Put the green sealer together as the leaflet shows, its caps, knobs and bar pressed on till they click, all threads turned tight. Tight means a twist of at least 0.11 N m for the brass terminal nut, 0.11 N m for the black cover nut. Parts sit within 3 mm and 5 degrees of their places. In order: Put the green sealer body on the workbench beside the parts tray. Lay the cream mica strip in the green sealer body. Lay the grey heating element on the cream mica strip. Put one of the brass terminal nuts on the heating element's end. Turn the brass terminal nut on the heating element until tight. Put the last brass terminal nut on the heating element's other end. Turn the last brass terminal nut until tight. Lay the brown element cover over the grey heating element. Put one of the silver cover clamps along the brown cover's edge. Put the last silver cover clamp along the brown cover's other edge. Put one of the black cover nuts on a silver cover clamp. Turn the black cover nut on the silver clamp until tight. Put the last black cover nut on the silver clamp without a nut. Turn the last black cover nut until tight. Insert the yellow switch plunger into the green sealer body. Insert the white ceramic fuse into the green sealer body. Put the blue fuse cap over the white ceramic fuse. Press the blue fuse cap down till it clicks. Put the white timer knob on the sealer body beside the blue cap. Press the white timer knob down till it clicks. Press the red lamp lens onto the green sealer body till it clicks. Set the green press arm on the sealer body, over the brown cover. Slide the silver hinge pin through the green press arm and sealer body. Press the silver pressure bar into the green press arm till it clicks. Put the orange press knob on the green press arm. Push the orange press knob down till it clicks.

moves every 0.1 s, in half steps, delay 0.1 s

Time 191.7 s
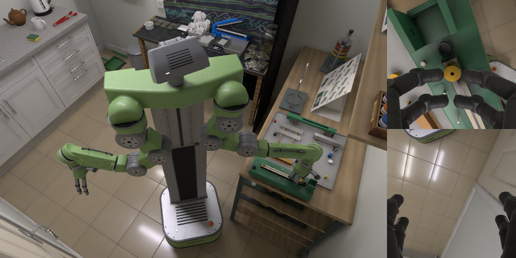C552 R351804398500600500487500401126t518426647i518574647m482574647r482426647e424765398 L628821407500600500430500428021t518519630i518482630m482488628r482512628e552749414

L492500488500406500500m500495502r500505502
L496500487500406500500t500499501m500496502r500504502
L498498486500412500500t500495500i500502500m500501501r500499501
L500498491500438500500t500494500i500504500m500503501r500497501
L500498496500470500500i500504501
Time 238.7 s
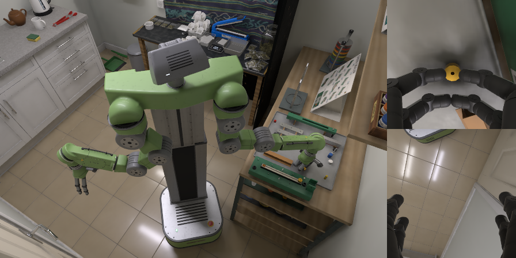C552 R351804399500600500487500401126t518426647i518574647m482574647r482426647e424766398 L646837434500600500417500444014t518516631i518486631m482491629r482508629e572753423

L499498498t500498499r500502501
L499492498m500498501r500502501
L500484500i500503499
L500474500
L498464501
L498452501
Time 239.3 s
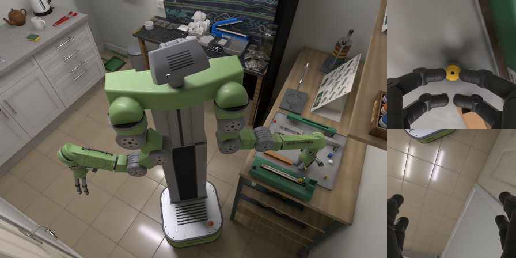C552 R351804398500600500487500401126t518426647i518574647m482574647r482426647e424766398 L646833434500600500417500444014t518516631i518486631m482489630r482510630e571751423

L498448501
L497450499
L500460500
L500472500
L498484501
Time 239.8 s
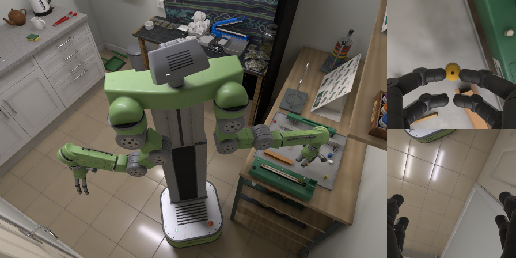C552 R351804398500600500487500401126t518426647i518574647m482574647r482426647e424766398 L646822434500600500417500444014t518516631i518486631m482489630r482511630e570747423

hold
hold
hold
B498500500
B492501498
B484501496
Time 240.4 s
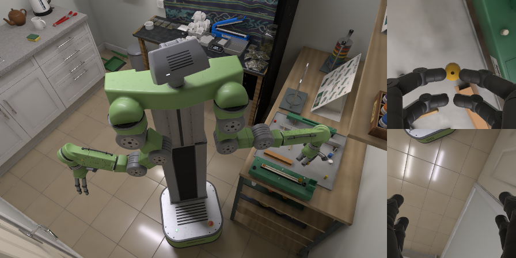C552 R351804399500600500487500401126t518426647i518574647m482574647r482426647e424766400 L645820434500600500417500444014t518516631i518486631m482489630r482511630e570747424

B475502494
B466503493
B458504491
B451505489
B445505488
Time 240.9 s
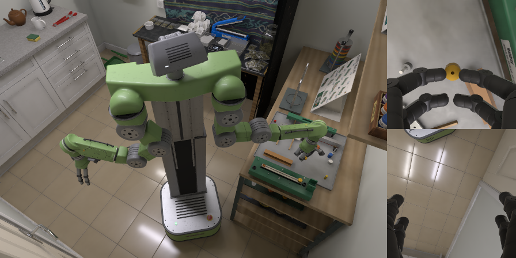C552 R349804418500600500485500401126t518426647i518574647m482574647r482426647e421766419 L644820446500600500416500446014t518516631i518486631m482489630r482511630e568747439

B441506487
B438506486
B435507486
B433506485
B433507485
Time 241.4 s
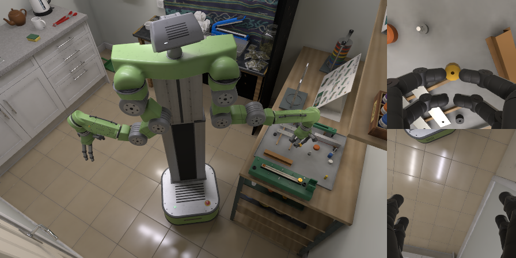C552 R347804456500600500480500402126t518426647i518574647m482574647r482426647e419766455 L642820470500600500413500450014t518516631i518486631m482489630r482511630e566747467

B434506485
B437506487
B440506487
B445506488
B451505489
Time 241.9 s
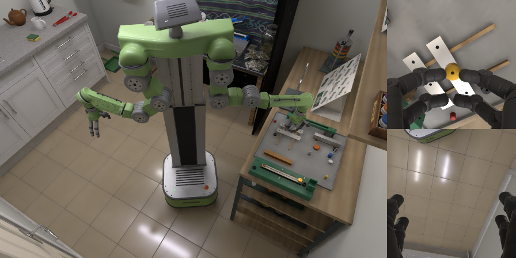C552 R346804497500600500475500403126t518426647i518574647m482574647r482426647e418766490 L642820495500600500411500454014t518516631i518486631m482489630r482511630e566747495

B457504491
B464503492
B473502494
B482501496
B491501498
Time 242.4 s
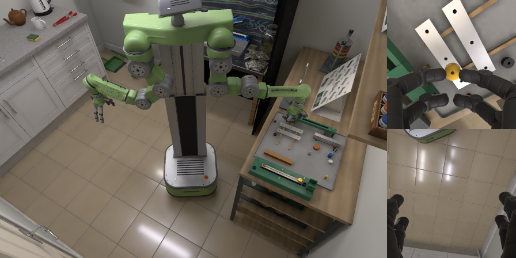C552 R346804521500600499472499404126t518426647i518574647m482574647r482426647e418766509 L642820510500600500410500457014t518516631i518486631m482489630r482511630e566747510

hold
hold
hold
hold
hold
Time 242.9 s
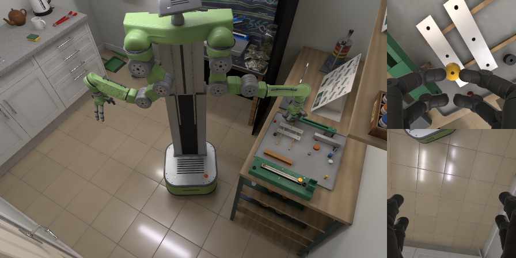C552 R346804520500600500472500404126t518426647i518574647m482574647r482426647e418766509 L642820509500600500410500457014t518516631i518486631m482489630r482511630e566747510

L497498504
L493498495
L487496482
L474494464
L461494448
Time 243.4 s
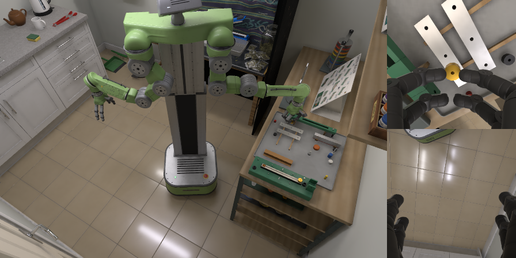C552 R346804521500600500472500404126t518426647i518574647m482574647r482426647e418766509 L641820508500600500410500457014t518516631i518486631m482489630r482511630e563747509

L446490430500502500500
L435488416
L428488406498502501500
L425488401498502501500
L422488398
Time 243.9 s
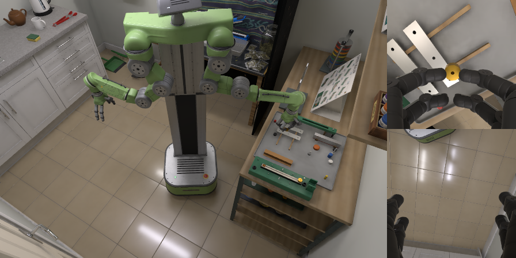C552 R346804521500600500472500404126t518426647i518574647m482574647r482426647e418766509 L626818487501600500409501458014t518516631i518486631m482489630r482511630e550746504

L421488396499502503500
L424488397499502503500
L424488397
L424490397498502501500
L424488399
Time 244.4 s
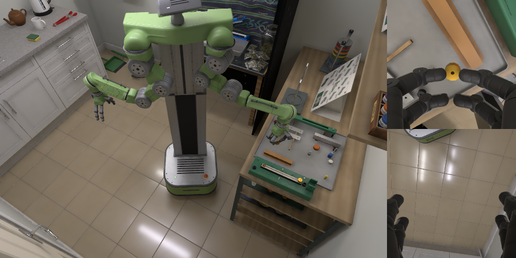C552 R346804521500600500472500404126t518426647i518574647m482574647r482426647e418766509 L606814460501600501409501460014t518516631i518486631m482489630r482511630e540748500

L426488402499502503500
L432490409499502503500
L443496423
L455504439498502501500
L472510460
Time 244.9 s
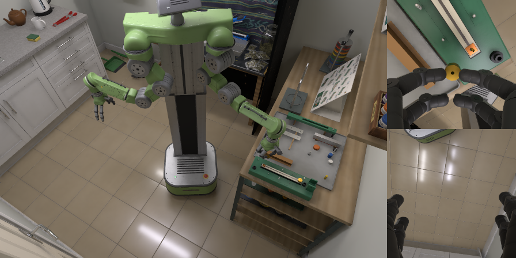C552 R346804521500600500472500404126t518426647i518574647m482574647r482426647e418766509 L588813436500600501408501461014t518516631i518486631m482489630r482511630e538747494

L483516479
L492516493
L499512498
L501506502
L501502502
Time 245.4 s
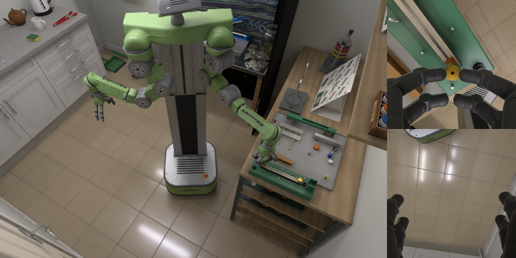C552 R346804521500600500472500404126t518426647i518574647m482574647r482426647e418766509 L586816433500600500408500462014t518516631i518486631m482489630r482511630e538749493

hold
hold
L500500500
L502500499
L502502499
L504502498
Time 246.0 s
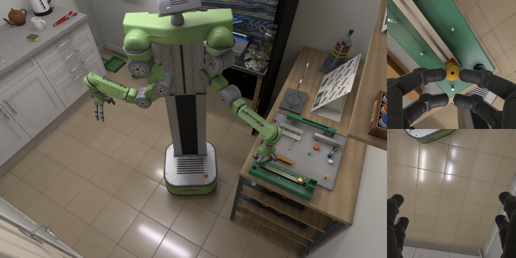C552 R346804521500600500472500404126t518426647i518574647m482574647r482426647e418766509 L586817432500600500408500462014t518516631i518486631m482489630r482511630e539749493

L502506499
L500506500
hold
L501500502
L501500502
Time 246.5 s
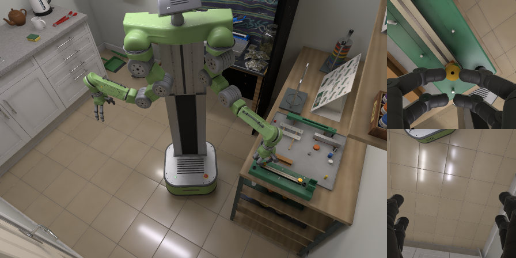C552 R346804521500600500472500404126t518426647i518574647m482574647r482426647e418766509 L586818432500600500408500462014t518516631i518486631m482489630r482511630e539749493

hold
hold
L498504501
L498510501
L499512503
L501508502500506500500
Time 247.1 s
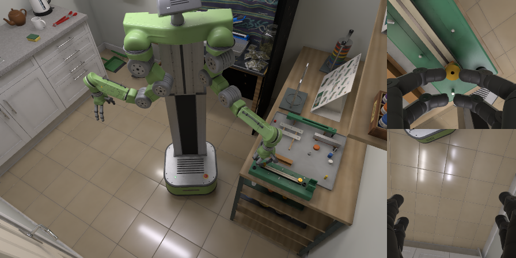C552 R346804521500600500472500404126t518426647i518574647m482574647r482426647e418766509 L586819432500600500408500462014t518516631i518486631m482489630r482511630e539750493

L505506502500544500500
L512506503500586500500
L516506501500608500500
L517506498500614500500
L517504494502616499500
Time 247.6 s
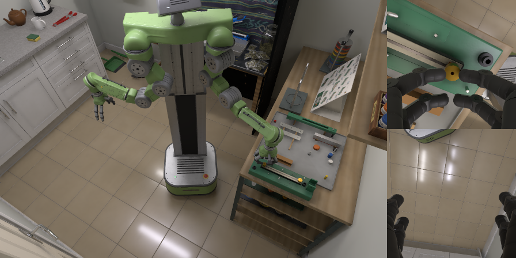C552 R346804521500600500472500404126t518426647i518574647m482574647r482426647e418766509 L590820432500600499408501539014t518516630i518485631m482489630r482511630e540752492

L514504493502614499500
L513504489502614499500
L509504487502614499500
L506504486502614499500
L504504485500614500500
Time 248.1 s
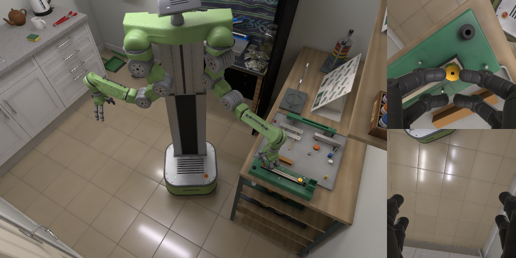C552 R346804521500600500472500404126t518426647i518574647m482574647r482426647e418766509 L592820429500600500475500597014t518516630i518486631m482489630r482511630e543755488

L499504485500614500500
L498504486500616500500
L493504486500616500500
L492504488500614500500
L489504490499614498500
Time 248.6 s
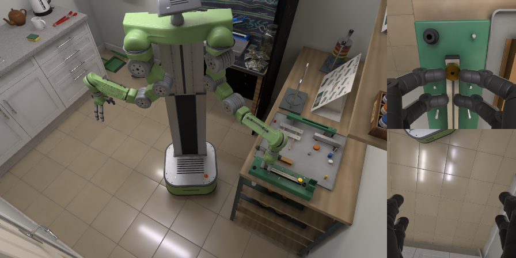C552 R346804521500600500472500404126t518426647i518574647m482574647r482426647e418766509 L591820425500600500569500573015t518516630i518485631m482489630r482511630e544758486

L486504494499614498500
L485504496500614500500
L484504499502614499500
L484504503500616500500
L484504508500616500500
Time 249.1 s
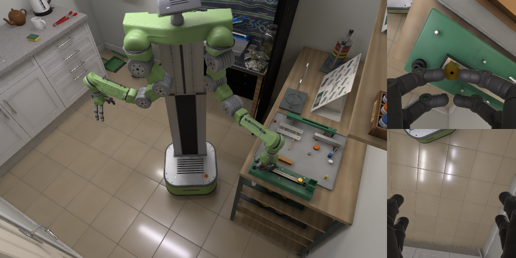C552 R346804521500600500472500404126t518426647i518574647m482574647r482426647e418766509 L587820424500600500598500481015t518516630i518485631m482489630r482511630e542762486

L486504511500614500500
L488504512500608500500t500499500i500503499
L494504510500574500500t500499500i500501500
L498504505500528500500t500501500i500499500
L505504497498466501500t500502500m500498500r500502500
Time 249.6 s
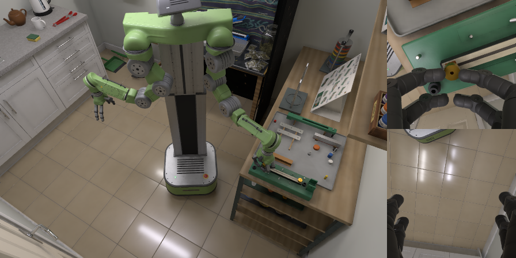C552 R346804521500600500472500404126t518426647i518574647m482574647r482426647e418766509 L584820425501600500563500422015t518516630i518484631m482489630r482511630e540765488

L512504492499418503500t500503500i500498500m500497500r500503500
L516500492499392503500t500503500i500497500m500496500r500504500
L515500495500388500500t500504500i500496500m500496500r500504500
L517498498500388500500t500502500i500496500
L516498501500388500500i500498500m500497500r500503500
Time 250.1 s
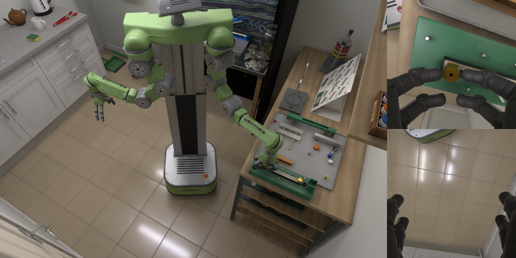C552 R346804521500600500472500404126t518426647i518574647m482574647r482426647e418766509 L588820424500600500600500506025t518521631i518479631m482484630r482515630e543761486

L516498506500386500500t500499500i500501500m500497501r500503501
L515498508500386500500r500503501
L514498511500388500500
L513500514500388500500m500499500
L508500516500388500500
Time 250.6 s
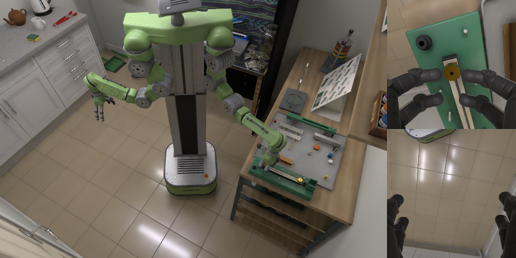C552 R346804521500600500472500404126t518426647i518574647m482574647r482426647e418766509 L592820426500600500547500588023t518520631i518481631m482482631r482518631e544757486

L504500518500388500500
L502498519500388500500
L500498518500386500500
L495498518500388500500
L493500517500388500500
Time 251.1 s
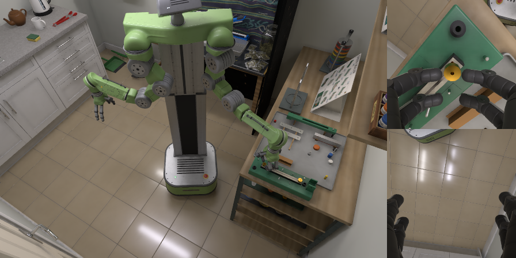C552 R346804521500600500472500404126t518426647i518574647m482574647r482426647e418766509 L592820430500600500460500592023t518520631i518481631m482481630r482519631e543753489

L490500516500388500500
L488500512500386500500
L485500510500386500500
L483500506498396501500
L488498503500434500500
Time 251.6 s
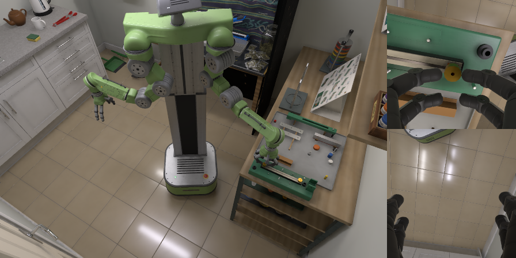C552 R346804521500600500472500404126t518426647i518574647m482574647r482426647e418766509 L588820433500600500401500510023t518520631i518481631m482481630r482519631e540749492

L496500502500472500500
hold
hold
L494498501500456500500
L487498502500418500500
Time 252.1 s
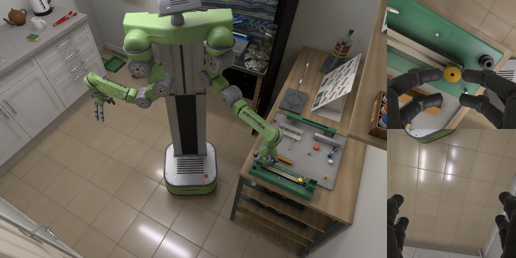C552 R346804521500600500472500404126t518426647i518574647m482574647r482426647e418766509 L588820432500600500400500493023t518520631i518481631m482481630r482519631e540748492

L489500501500436500500
L496498500500474500500
hold
hold
L500500500498498501500t500497500i500503500m500503500r500497500
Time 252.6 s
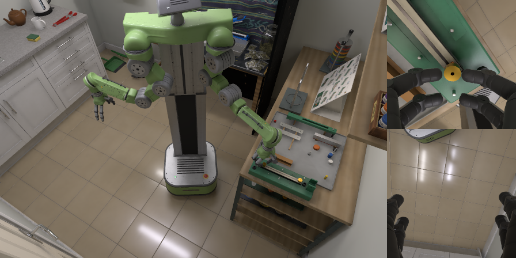C552 R346804521500600500472500404126t518426647i518574647m482574647r482426647e418766509 L586820432500600500406500465023t518520631i518481631m482481630r482519631e539747492

L500500500498494501500t500497499i500505498m500504498r500495498
L498500501500498500500t500487493i500519489m500518490r500482489
L501500502500512500500t500501500i500503500m500503500r500498500
L508500503500554500500t500498499i500504499m500501501r500499501
L515500504500598500500t500497499i500505498r500503503
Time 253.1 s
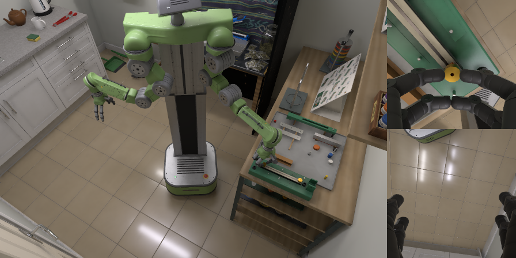C552 R346804521500600500472500404126t518426647i518574647m482574647r482426647e418766509 L587820432500600500403500477017t518517630i518485630m482490628r482510628e539747492

L518500500500620500500t500496499i500505498m500500501r500499500
L519502498500622500500t500495499i500506498m500502500
L517502494500622500500t500495498i500507497m500503499r500497499
L515502490499624498500i500508497m500503498
L512502488499624498500t500494497i500509496m500503498r500497498
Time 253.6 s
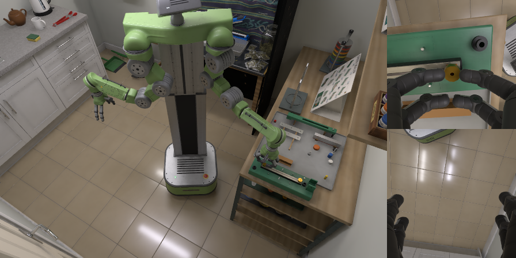C552 R346804521500600500472500404126t518426647i518574647m482574647r482426647e418766509 L591820431500600500435500576016t518517630i518484630m482491628r482509628e542751490

L508502485501624497500i500510495m500503498
L506502484502624499500t500493497i500511495r500497499
L501502484500624500500t500494497i500510496m500501500r500499500
L497502484500624500500t500495498i500508497m500499501r500501501
L495502485499622498500t500497499i500506498m500497502r500503502
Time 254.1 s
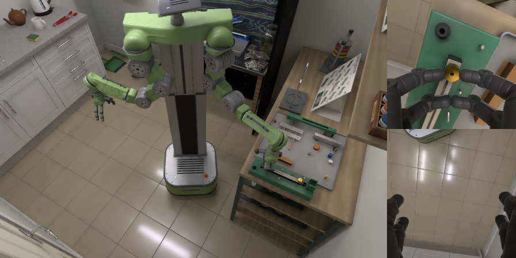C552 R346804521500600500472500404126t518426647i518574647m482574647r482426647e418766509 L592820426500600500539500592016t518516630i518484630m482493627r482507627e544754486

L491502486499622498500i500505498m500496502r500504502
L488502488500624500500t500498500i500504499m500496502
L483502493500624500500m500497501r500503501
L483502497498624501500t500499500m500498501
L483504502498624501500i500503499m500498501r500502501
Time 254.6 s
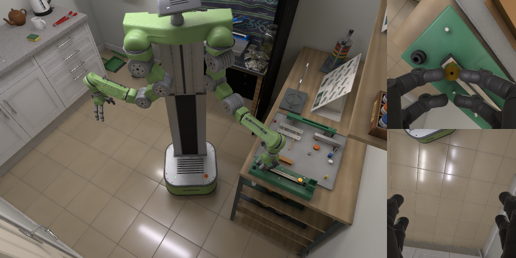C552 R346804521500600500472500404126t518426647i518574647m482574647r482426647e418766509 L588820424500600500600500507015t518515630i518484631m482488629r482511629e543758486

L483502506500624500500
L483502510499622498500i500504499m500500499r500499500
L486502511499616498500t500499499i500504498m500502499
L492502511500578500500t500499500i500501500m500501500r500499500
L498504505t500501500i500499500m500499501r500501500
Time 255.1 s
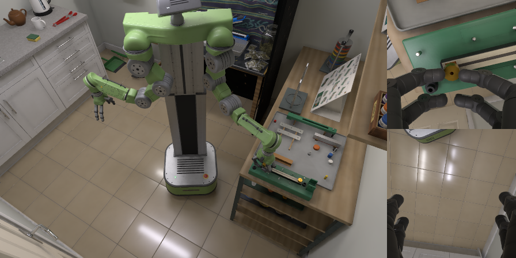C552 R346804521500600500472500404126t518426647i518574647m482574647r482426647e418766509 L584820425501600500562500421015t518516630i518484630m482488629r482511629e540762488

L505502497498466501500t500501500i500498500m500497501r500503500
L510502493498416501500t500502500i500497500m500497500r500504500
L515500490500390500500t500503500i500497500m500496500r500504500
L517500494501386502500t500503500i500497500r500503500
L516498497500388500500
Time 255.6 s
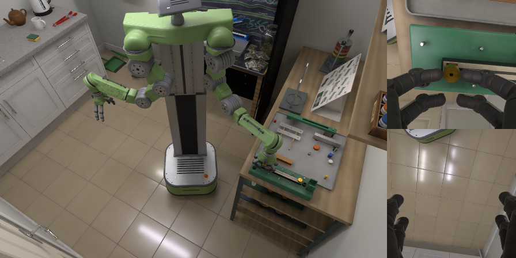C552 R346804521500600500472500404126t518426647i518574647m482574647r482426647e418766509 L587820424500600500597500476022t518519630i518481630m482484630r482516629e542759486

L516498501500388500500m500498500r500502500
L516498506500388500500i500501500m500498500
L515500508498386501500r500502501
L514500511500386500500t500499500
L513498514500388500500m500499501
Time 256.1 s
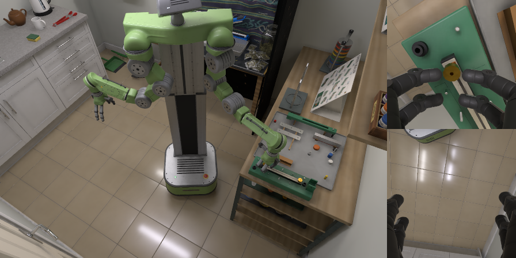C552 R346804521500600500472500404126t518426647i518574647m482574647r482426647e418766509 L591821425500600500565500576022t518519630i518481630m482482630r482518630e544755486

L510498515500388500500
L504500518500388500500r500501500
L502498519500388500500
L500498518500388500500
L495498518500388500500
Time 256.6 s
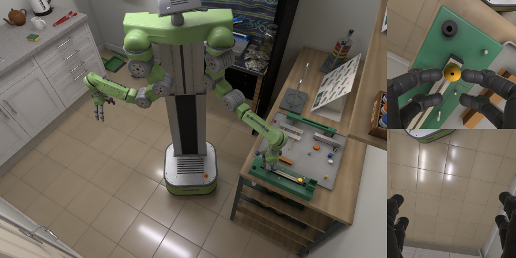C552 R346804521500600500472500404126t518426647i518574647m482574647r482426647e418766509 L592820429500600500480500598022t518519630i518481630m482481631r482519630e543751488

L493500517500388500500
L490500516498386501500
L486500513500386500500
L485500510500388500500
L483498506500388500500
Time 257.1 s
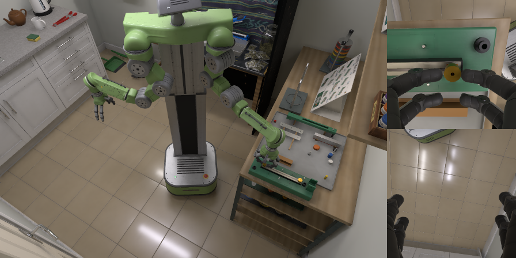C552 R346804521500600500472500404126t518426647i518574647m482574647r482426647e418766509 L590820432501600500406500535022t518519630i518481630m482481631r482519630e541747491

L484500503499388503500
L485498501501394502500
L489500501500432500500
L496498500500474500500
hold
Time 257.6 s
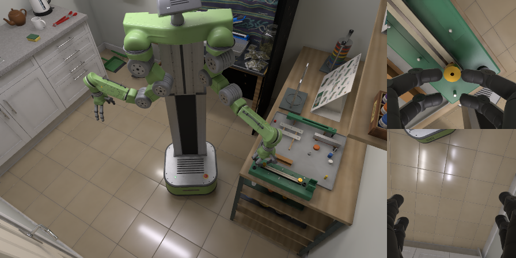C552 R346804521500600500472500404126t518426647i518574647m482574647r482426647e418766509 L586820432500600500406500466022t518519630i518481630m482481631r482519630e539746492

L501500502500500500500
Lt500497500i500502500m500503499r500498500
L500500500500496500500t500495500i500505500m500505499r500495500
L500498500500492500500t500500501m500505500
L501500502500496500500t500494496i500509495m500509495r500491495
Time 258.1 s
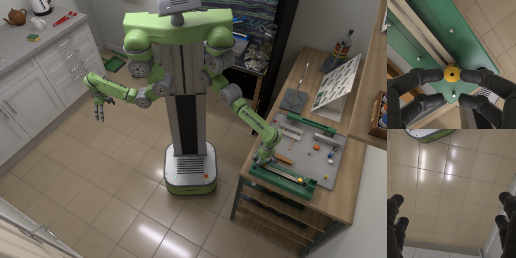C552 R346804521500600500472500404126t518426647i518574647m482574647r482426647e418766509 L586820432500600500407500463017t518517631i518484631m482485630r482515630e539745492

L504500503500512500500t500496497i500506496m500505497r500495497
L508500503500554500500t500495498i500504498m500503498
L514500502500596500500r500500501
L518500500500618500500t500495498i500505498m500501500
L519500498500622500500t500494498i500507498m500502500r500499500
